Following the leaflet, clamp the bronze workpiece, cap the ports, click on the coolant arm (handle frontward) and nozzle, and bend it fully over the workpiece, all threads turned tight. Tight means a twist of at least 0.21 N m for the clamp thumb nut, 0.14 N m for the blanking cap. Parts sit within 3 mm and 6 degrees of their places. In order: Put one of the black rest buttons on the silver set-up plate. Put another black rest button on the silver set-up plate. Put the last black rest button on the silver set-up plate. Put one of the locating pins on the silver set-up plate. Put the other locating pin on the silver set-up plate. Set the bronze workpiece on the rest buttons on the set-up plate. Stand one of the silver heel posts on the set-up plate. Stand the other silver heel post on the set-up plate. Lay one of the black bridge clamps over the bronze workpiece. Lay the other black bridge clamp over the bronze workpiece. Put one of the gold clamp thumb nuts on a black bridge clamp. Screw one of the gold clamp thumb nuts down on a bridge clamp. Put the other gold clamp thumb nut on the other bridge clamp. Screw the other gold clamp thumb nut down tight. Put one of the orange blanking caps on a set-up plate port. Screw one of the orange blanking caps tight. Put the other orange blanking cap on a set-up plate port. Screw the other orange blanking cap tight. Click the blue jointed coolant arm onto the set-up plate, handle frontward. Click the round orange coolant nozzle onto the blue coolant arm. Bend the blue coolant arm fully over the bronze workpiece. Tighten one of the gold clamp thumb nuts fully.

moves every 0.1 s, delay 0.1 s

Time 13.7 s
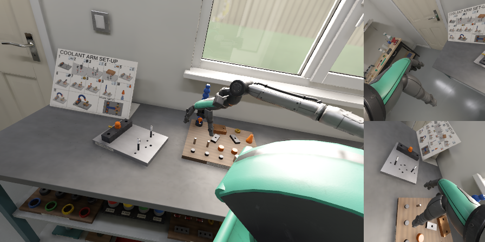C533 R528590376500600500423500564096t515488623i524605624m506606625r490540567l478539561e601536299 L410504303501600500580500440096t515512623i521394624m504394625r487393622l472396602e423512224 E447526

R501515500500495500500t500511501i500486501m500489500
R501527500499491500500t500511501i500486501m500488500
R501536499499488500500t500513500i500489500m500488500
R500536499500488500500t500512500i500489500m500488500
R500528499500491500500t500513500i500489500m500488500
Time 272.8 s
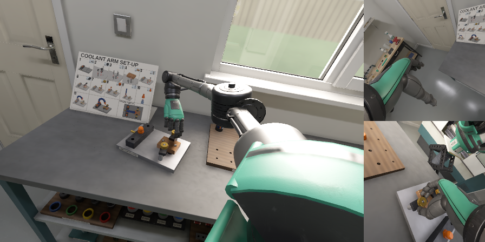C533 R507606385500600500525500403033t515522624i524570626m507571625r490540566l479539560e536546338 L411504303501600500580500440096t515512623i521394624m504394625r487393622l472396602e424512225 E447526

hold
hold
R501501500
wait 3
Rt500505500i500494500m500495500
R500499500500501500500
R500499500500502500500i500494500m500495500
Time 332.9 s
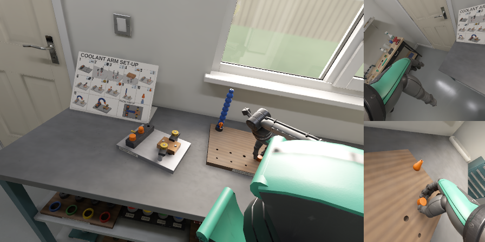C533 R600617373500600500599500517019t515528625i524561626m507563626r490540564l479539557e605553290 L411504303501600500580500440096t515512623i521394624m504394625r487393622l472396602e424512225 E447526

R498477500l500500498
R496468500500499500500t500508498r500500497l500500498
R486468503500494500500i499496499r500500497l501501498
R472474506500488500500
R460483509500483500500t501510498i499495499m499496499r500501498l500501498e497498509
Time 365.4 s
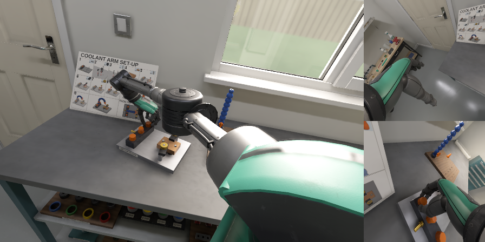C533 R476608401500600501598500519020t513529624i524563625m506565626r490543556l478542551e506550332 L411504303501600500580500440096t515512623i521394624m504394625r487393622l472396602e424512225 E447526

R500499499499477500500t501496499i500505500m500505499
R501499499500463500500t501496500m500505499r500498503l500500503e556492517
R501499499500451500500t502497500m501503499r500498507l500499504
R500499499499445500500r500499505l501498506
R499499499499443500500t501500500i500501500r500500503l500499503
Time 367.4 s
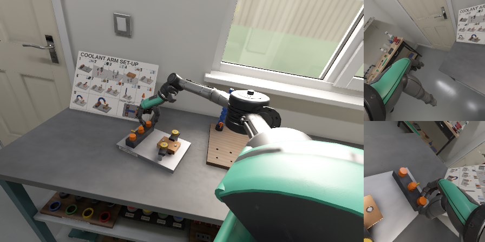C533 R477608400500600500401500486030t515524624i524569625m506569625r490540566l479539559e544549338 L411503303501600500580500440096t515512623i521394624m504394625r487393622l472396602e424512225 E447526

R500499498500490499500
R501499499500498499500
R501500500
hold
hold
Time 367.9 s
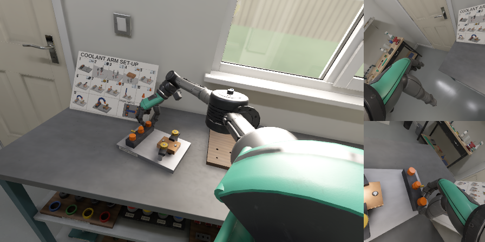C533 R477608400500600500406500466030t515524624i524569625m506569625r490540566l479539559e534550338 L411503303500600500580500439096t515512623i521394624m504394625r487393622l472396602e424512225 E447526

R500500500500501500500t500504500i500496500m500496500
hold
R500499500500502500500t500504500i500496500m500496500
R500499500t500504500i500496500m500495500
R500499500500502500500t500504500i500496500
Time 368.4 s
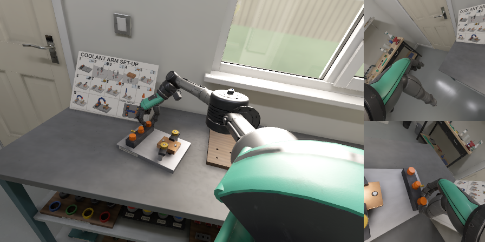C533 R477608400500600500406500467023t515528624i524566625m506565625r490540566l479539559e535550338 L411503303501600500580500439096t515512623i521394624m504394625r487393622l472396602e424512225 E447526

R500500500500504500500t500501500i500496500m500498500
R500500500500515500500t500502500i500499500
R500500500500527500500t501508498i499498499m500497498r500500499l500500499
R501499500500538500500t502514496i499496498m500495497r500500497l500500497
R500499500500544500500t502515495i499494498m500494497l501500497e544488492
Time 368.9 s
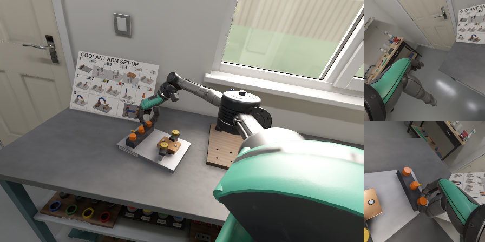C533 R477608400500600500401500487020t514529625i524563625m506563625r490540566l479539559e545550338 L411503303501600500580500440096t515512623i521394624m504394625r487393622l472396602e424512225 E447526

R500499500501545500500t502514496i499493498m500493498r500500497
R499498500501543501500r500500497l501501498
R499498500500542501500l500500498
R498498500500542501500r500500497l500500498
R498499500500542500500r500500497l500500498
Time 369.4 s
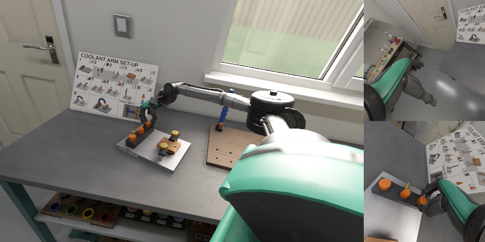C533 R476609400501600500418501558017t514530624i524563625m507562625r490540561l479540555e560546335 L411504303501600500580500440096t515512623i521394624m504394625r487393622l472396602e424512225 E447526

R498498501501544500500
R498498501500550500500t503514496m499494498r500501498l500501498
R498498501500555500500e471499508
R498498501500558500500
R498498502501558499500t504515496r500501499l500501499
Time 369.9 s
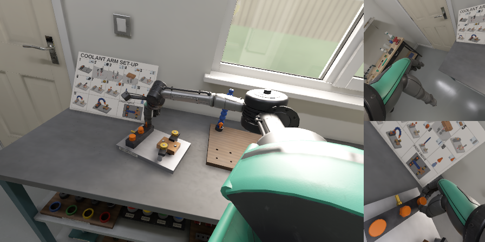C533 R476609400499600499486501599017t513529624i524562625m506562625r490540558l479540552e554545336 L411503303500600500580500440096t515512623i521394624m504394625r487393622l472396602e423512225 E447526

R499499501500558499500e443502506
R499499501500558499500
R499499501500556499500t506515496i499496499m500495498r499501499l500501499
R499499500499553499500
R499500500499545499500
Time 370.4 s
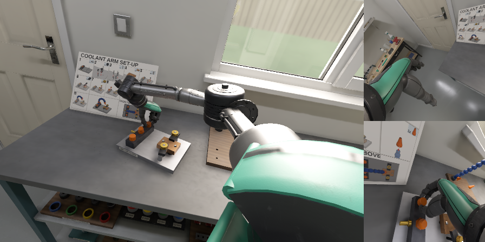C533 R476609401499600501575500566017t512529624i523561625m506562625r490541557l478541551e528547338 L411504303500600500580500440096t515512623i521394624m504394625r487393622l472396602e423512225 E447526

R499500500499536500500t508516496r500501499
R500500499499525500500
R500500499499513500500
hold
hold
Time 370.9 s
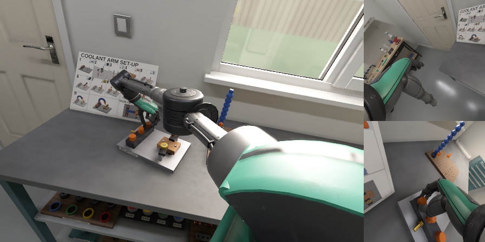C533 R476609401500600500598500518017t514530624i523563625m506563625r490543556l478542550e506550332 L411504303500600500580500440096t515512623i521394624m504394625r487393622l472396602e424512225 E447526

hold
Rt503507498i500497499m500496498
R500500500499499500500t499500500i500500501m500500501
R500500500499498500500t500499500i500501500m500501500
R499500500499496500500t500499500i500502500m500502500
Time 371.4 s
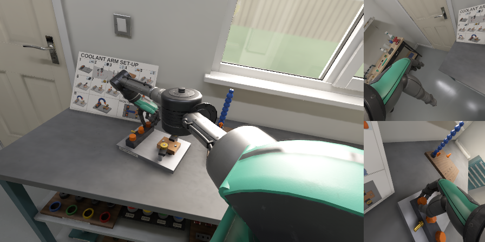C533 R476609401500600501598500518019t513529624i524563626m505564626r490543556l478542550e506550331 L411504303501600500580500440096t515512623i521394624m504394625r487393622l472396602e424512225 E447526

R499500500499487500500t501498500i500502499m500502499
R499500499500476500500t501498500i500503500m500502500e541492515
R501499499500463501500t501496500i500504500m500504499r500500503l500498503
R501499499499453500500t501497500m501504499r500499503l500499503
R500499499499446500500t501498500m501503500r500498507l501498506
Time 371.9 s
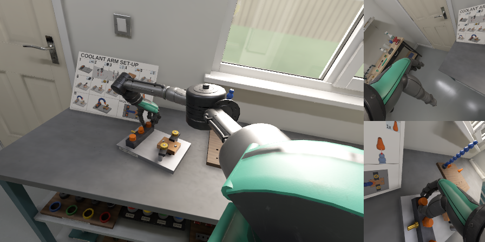C533 R476609401500600501583500555027t514526624i524567625m505568625r490542557l478541552e520548336 L411504303501600500580500439096t515512623i521394624m504394625r487393622l472396602e424512225 E447526

R499500499500444500500t501499500i500501500m501500500r500499504l501499503
R500499499500443501500r500499503
R500499499500442500500r500500502l500500502e553494494
R501499499500442500500l500500503
R500499498499443501500r500500502l500500502
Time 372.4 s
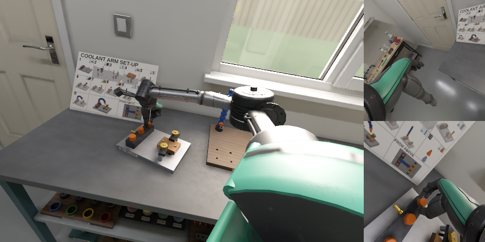C533 R476609400501600500500500600030t515524624i524569625m507569625r490541563l478540557e549546337 L411504303501600500580500439096t515512623i521394624m504394625r487393622l472396602e424512225 E447526

R501499499499447501500r500500502l500500502
R501500500500452501500r500500502
R501500501500456501500
R500499501500458501500
R500499501499459501500
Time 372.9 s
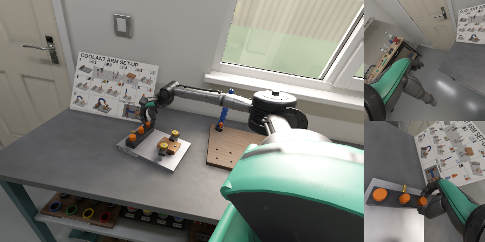C533 R476609400501600500424501565030t515524624i524569625m507569625r490541565l478540559e561545334 L411504303501600500580500440096t515512623i521394624m504394625r487393622l472396602e424512225 E447526

R500499501499458501500l501499500
R499499500499455501500
R499500500500453501500
R499500499500456501500
R500501499500463500500
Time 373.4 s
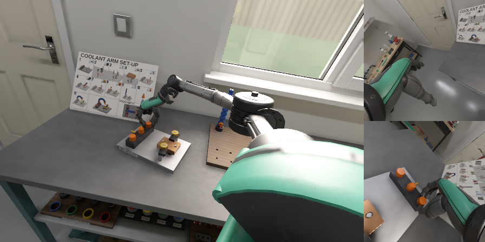C533 R476609400500600500400500494030t515524624i524569625m507569625r490541566l479539559e549549337 L411504303500600500580500440096t515512623i521394624m504394625r487393622l472396602e423512225 E447526

R500500499500477500500
R500499499500490500500
R501499499500497499500
hold
hold
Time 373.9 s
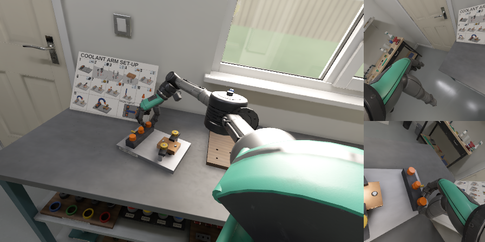C533 R476609400500600500406500466030t515524624i524569625m507569625r490541566l479539559e534551338 L411504303501600500580500440096t515512623i521394624m504394625r487393622l472396602e423512225 E447526

hold
hold
Rt500505500i500495500m500495500
R500499500500501500500
R500499500500502500500t500505500i500495500m500495500
Rt501500500i500495500m500495500
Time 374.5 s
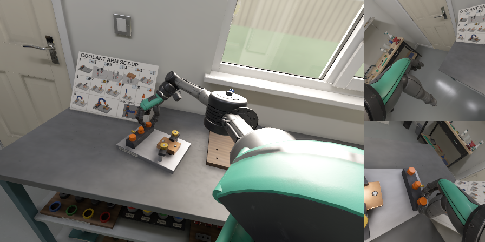C533 R476609400500600500406500466023t515527624i524565625m507566625r490541566l479539559e534551338 L411504303501600500580500440096t515512623i521394624m504394625r487393622l472396602e424512225 E447526

R500500500499502500500t500499500i500495500m500495500
R500500500500504499500t500502500i500499500m500499500
R500500500500513499500t501514496i499496498m499496498r500500499l500501499
R501500500500524500500t503527491i498491496m499492495r500500497l500500498
R501499500500537500500t504533487i498487495m499487494l501500497
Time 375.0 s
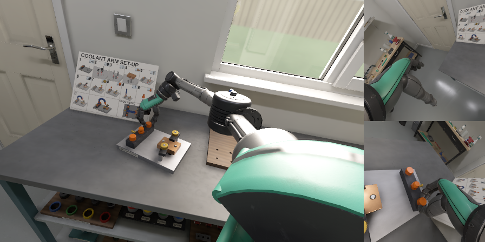C533 R476609400501600500403501475019t515528625i524562625m506562625r490541565l479539559e538551338 L411504303501600500580500440096t515512623i521394624m504394625r487393622l472396602e424512225 E447526

R500499500501545500500t504530488i498486495r500500497l501500497e548488493
R499498500501546501500i498485495m500486494r500500497
R498498500501544501500l500500498
R498498500500542501500r500500497l500500498
R498498500500542500500l500500498
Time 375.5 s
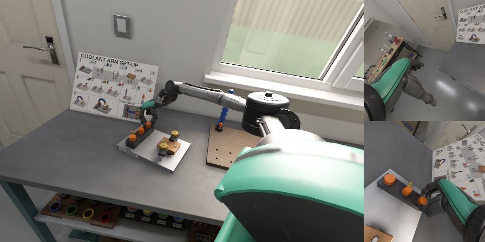C533 R476609400501600500410501544016t514531624i525562625m507562625r490540561l479539555e558547335 L411504303501600500580500440096t515512623i521394624m504394625r487393622l472396602e423512225 E447526

R498498500501543500500
R498498500501546500500r500501497l500501498
R497498501501547500500
R498498501500542500500e477499507
R498498501500532500500t510530487r499501499l500501499
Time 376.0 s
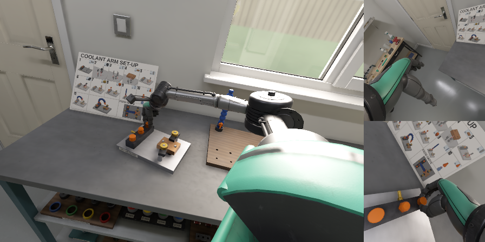C533 R476609400500600500466501594015t511531624i525560625m507562625r490541557l479540552e557546335 L411504303500600500580500440096t515512623i521394624m504394625r487393622l472396602e423512225 E447526

R499498501500518499500
Rt514530488i497489496m498485493r499501499l500501499
hold
R500498501500501500500t516530488r500501499
hold
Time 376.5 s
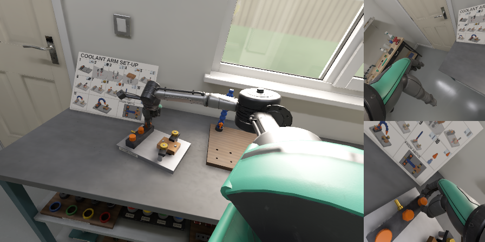C533 R476609400500600500494500600015t508531623i525559625m506563625r490542556l478541551e552546337 L411504303500600500580500440096t515512623i521394624m504394625r487393622l472396602e423512225 E447526

hold
R499498501500509499500t516531487i497488495
R499498501500518499500
R499498501500522500500
R499498501500521500500t517531487
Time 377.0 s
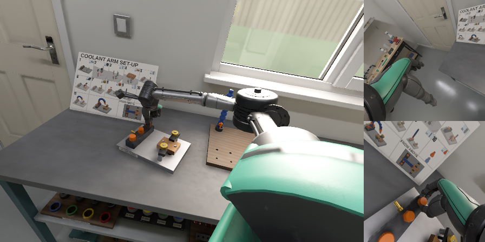C533 R476609400500600500505500600015t509531624i525559625m506562625r490543556l478541551e550546337 L411504303500600500580500440096t515512623i521394624m504394625r487393622l472396602e423512225 E447526

R499498501499514500500
R499498501499507499500t519532487
hold
hold
hold
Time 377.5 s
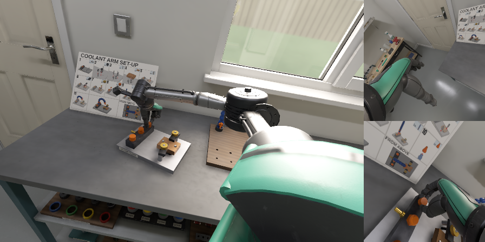C533 R476609400500600500523500597015t510531624i524559624m506563625r490543556l478541551e545547338 L411504303500600500580500440096t515512623i521394624m504394625r487393622l472396602e423512225 E447526

R500498501500510500500
R500498501500518500500t519532486i496488495
R500498501500523500500
R500498501500522499500e478499501
R502499498499515499500t494521490i499489496m500483493
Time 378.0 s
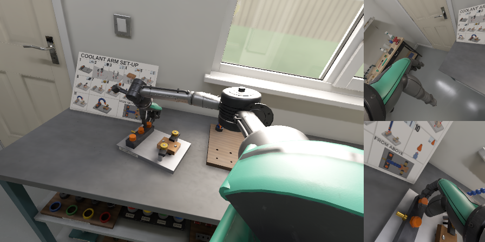C533 R475609401499600500540500592005t526540622i522557624m505563625r490543556l478541551e541548338 L411504303501600500580500440096t515512623i521394624m504394625r487393622l472396602e424512225 E447526

Rt490508497i500489496
hold
R499498495t490509496i499488496m499487494
Rt490510496m499486494
Rt492506498i499490497m499489495r500500501l500500501
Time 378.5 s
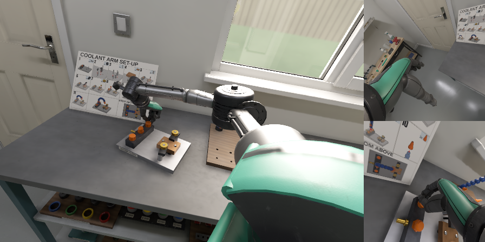C533 R476609401500600501552500586000t529552617i523556624m506559624r490543556l478541551e537547338 L411503303500600500580500439096t515512623i521394624m504394625r487393622l472396602e424512224 E447526

Rt489490504i500503500m500501499r500498503l501499503
R498499495499499499500t489471507i501517501m501515501r500498506l501498507
R498499495499498499500t488464507i500518501m501519501r500498509l500499505
R500500495499498499500t486460506i501518500m501518500l500499503
R502501497499498500500t486469501i500509500m500509500l500500502
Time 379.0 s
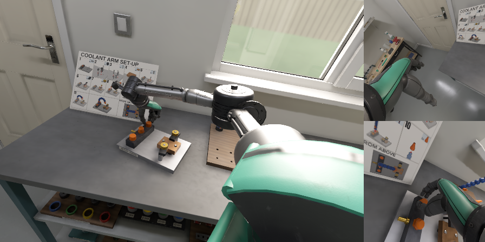C533 R476608401500600500550500586031t520527624i524571626m506573626r490540563l478540557e537547338 L411504303501600500580500439096t515512623i521394624m504394625r487393622l472396602e424512225 E447526

R501496500t495492500m500502500
R501488500t500502500
R501477500t502506500l501500501
R502468500
R510465502500498499500t501502500
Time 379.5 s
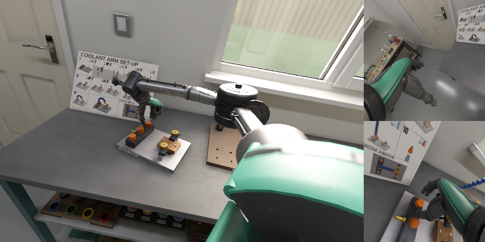C533 R476602401500600500549500587048t514515624i524578625m506578626r490540566l479540559e539545338 L411503303501600500580500440096t515512623i521394624m504394625r487393622l472396602e424512225 E447526

R522466505499494499500l500500501
R535469509499492500500
R543471511498490500500
R547473511498490500500
R549474511498489500500
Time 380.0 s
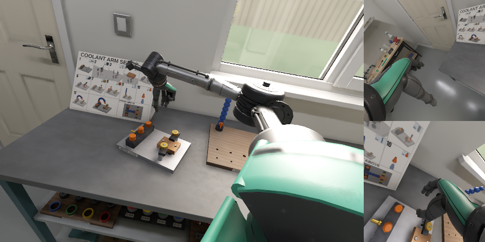C533 R491587404501600498538501593047t515516624i524578625m506578626r490540566l479539559e551542337 L411503303501600500580500439096t515512623i521394624m504394625r487393622l472396602e424512225 E447526

R549475512498489500500
R550475512498488500500
R550475512498488500500
R551476512499489500500
R551476512499489500500
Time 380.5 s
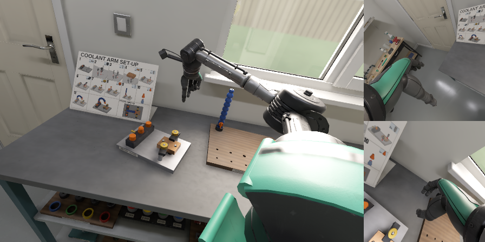C533 R516574410501600495519505598047t515516624i524578625m506578626r490540566l479539559e570541330 L411503303501600500580500439096t515512623i521394624m504394625r487393622l472396602e424512225 E447526

R550476512498489500500
R550475512498488500500
R550475512498488501500
R550476512498489501500
R549477511498489500500
